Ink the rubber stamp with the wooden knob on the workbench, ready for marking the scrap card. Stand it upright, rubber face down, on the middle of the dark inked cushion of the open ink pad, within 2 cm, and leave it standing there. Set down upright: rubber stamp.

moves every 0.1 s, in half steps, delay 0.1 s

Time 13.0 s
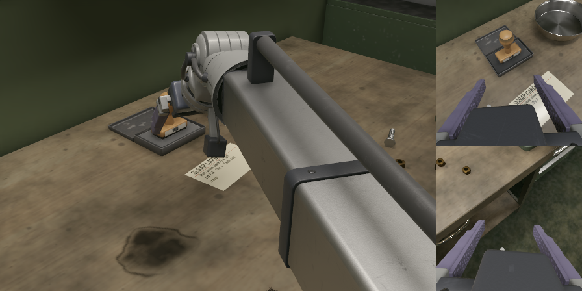C529 R618602408497582557600500505080e621550347 L485594442477570567595500533080e506550375

done
